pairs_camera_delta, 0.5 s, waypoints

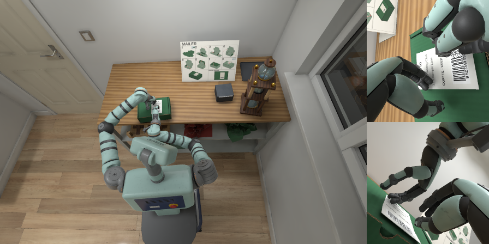R -179 -82 1243, 9 -36 93, -3 -93 -36, 10, tips 12 28 105, 17 50 106, 3 51 106. L -234 -119 1286, -29 48 83, -67 51 -54, 31, tips 13 -18 104, 16 -64 105, 4 -61 105. Base. Camera 2001, -8 -47 -88

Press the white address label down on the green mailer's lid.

R: position x=+1 y=-19 z=+40 rotation rx=-1.1 ry=+0.1 rz=+0.4 grip=-1 thumb thumb_x=+0 thumb_y=+1 thumb_z=-1 index index_x=+0 index_y=+0 index_z=+0 middle middle_x=+0 middle_y=+0 middle_z=+0 | L: position x=-1 y=+3 z=+10 rotation rx=-0.8 ry=-0.7 rz=+0.3 grip=+12 thumb thumb_x=+0 thumb_y=+0 thumb_z=+0 index index_x=+4 index_y=-22 index_z=-1 middle middle_x=+0 middle_y=+0 middle_z=+0 | base forward=+0 left=+0 turn_left=+0.0
